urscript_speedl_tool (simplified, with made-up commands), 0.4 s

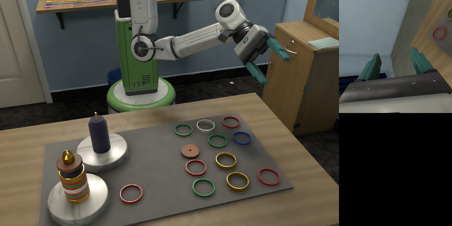R 270 394 744, 40 34 -85, -50 86 10, 73. Base. Camera 669, 0 58 81, 100 1 0

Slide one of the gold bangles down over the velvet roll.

speedl(in_tool([0.006, 0.015, 0.028, -0.05, -0.09, -0.58]), a=5)
rq_move(56)
set_base([0.000, 0.000, 0.000])
